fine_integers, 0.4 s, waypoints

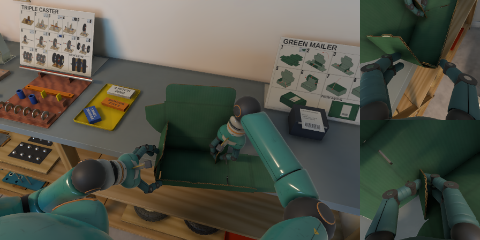R 549 -210 893, 4 18 -98, 35 92 18, 0, tips 0 -3 141, 12 10 147, -12 8 145. L 403 -26 948, 69 -36 -63, -72 -42 -55, 76, tips 0 49 147, 12 -46 147, -12 -42 147. Base. Camera 3 -207 1551, 71 19 -68, 28 -96 2
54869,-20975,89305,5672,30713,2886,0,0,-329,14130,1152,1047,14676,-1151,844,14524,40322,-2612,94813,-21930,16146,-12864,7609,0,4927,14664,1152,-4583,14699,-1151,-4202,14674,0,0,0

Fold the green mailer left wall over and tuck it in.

54542,-20992,87678,5707,30998,2705,0,0,1968,12732,1151,-1581,13313,-1152,-1551,13405,41195,-3099,94869,-21118,15987,-12594,2263,0,2283,14211,1152,-2029,14289,-1152,-2129,14368,16,-1,-1
